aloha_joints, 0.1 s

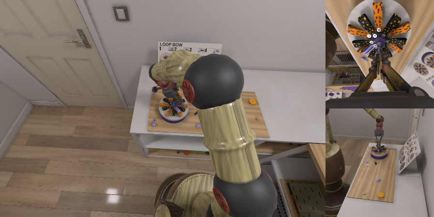R joints -42 23 22 90 -29 59 133, 518 283 120, 14 -43 -89, 96 29 1, 0. Torso joints 176. Base. Camera 41 221 850, 47 17 -86, 34 -94 0
[-0.729, 0.409, 0.392, 1.567, -0.503, 1.033, 2.329, 0.00, 0.176, 0.000, 0.000, 0.000]

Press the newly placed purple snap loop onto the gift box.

[-0.729, 0.410, 0.391, 1.566, -0.500, 1.032, 2.327, 0.00, 0.176, 0.000, 0.000, 0.000]
